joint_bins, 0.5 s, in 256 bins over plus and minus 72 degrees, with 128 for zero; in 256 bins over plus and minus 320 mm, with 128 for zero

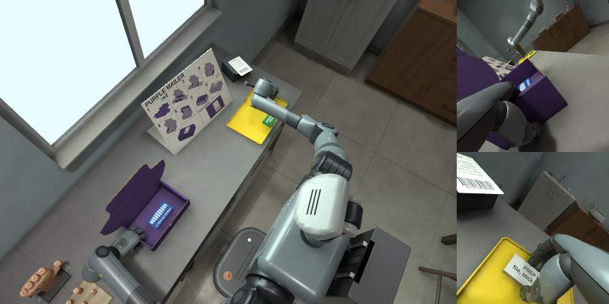R joints 7 53 -11 71 18 -78 95, 465 -665 21, 0 1 -100, -6 -100 -1, 35, tips 17 20 124, 26 72 125, 6 71 125, -15 70 121. L joints 20 38 -14 77 92 -85 -85, 524 247 17, -1 -24 -97, 2 97 -24, 3, tips 17 -40 121, 25 -60 124, 6 -60 125, -14 -61 121. Torso joints 685. Camera 189 248 1232, 19 -40 -90, -83 -55 6

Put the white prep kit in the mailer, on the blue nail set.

117 137 139 168 133 105 124 54 128 128 128 128 128 128 128 128 128 128 129 128 128 128 128 128 128 128 128 0 128 128 128 128 128 128 128 128 128 128 128 128 128
